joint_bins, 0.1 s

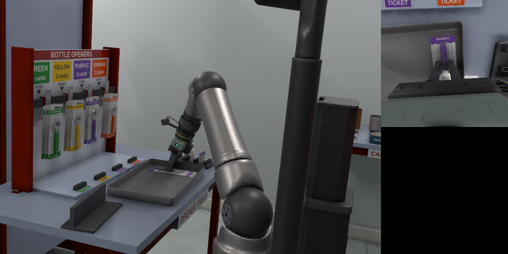R joints 48 44 -17 74 35 59 -82, 443 -528 801, 34 3 -94, 8 -100 0, 22. Torso joints 339. Base. Camera -153 1003 1279, 32 -93 -19, -94 -34 7

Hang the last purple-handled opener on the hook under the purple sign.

128 127 128 127 127 130 129 0 128 128 128 128
